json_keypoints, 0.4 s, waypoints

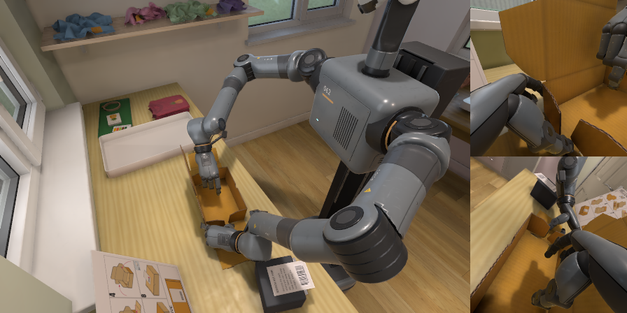R 494 -106 80, 1 0 -100, 4 100 0, 42, tips 17 7 124, 27 87 125, 6 44 75, -13 40 66. L 521 41 20, -2 -65 -76, -96 21 -16, 53, tips 26 2 123, 28 -91 124, 6 -44 73, -13 -41 65. Base. Camera 565 489 783, -19 -70 -69, -96 28 -2
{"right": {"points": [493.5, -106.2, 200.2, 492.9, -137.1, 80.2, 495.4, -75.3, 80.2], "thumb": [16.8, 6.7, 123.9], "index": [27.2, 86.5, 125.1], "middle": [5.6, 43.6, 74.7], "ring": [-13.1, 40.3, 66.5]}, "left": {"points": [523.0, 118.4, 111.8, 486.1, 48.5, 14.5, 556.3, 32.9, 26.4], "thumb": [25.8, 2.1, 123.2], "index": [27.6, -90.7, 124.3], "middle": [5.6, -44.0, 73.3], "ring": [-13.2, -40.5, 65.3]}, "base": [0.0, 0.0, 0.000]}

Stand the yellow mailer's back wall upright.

{"right": {"points": [479.7, -118.9, 234.5, 476.7, -143.8, 115.4, 480.8, -103.4, 113.8], "thumb": [16.8, 21.8, 124.0], "index": [26.0, 73.4, 125.2], "middle": [5.6, 43.5, 74.7], "ring": [-13.1, 40.3, 66.6]}, "left": {"points": [519.8, 116.6, 102.2, 493.0, 45.1, 5.1, 548.8, 32.8, 16.2], "thumb": [17.3, -2.6, 124.1], "index": [27.6, -90.4, 125.5], "middle": [5.6, -44.0, 73.4], "ring": [-13.2, -40.5, 65.6]}}
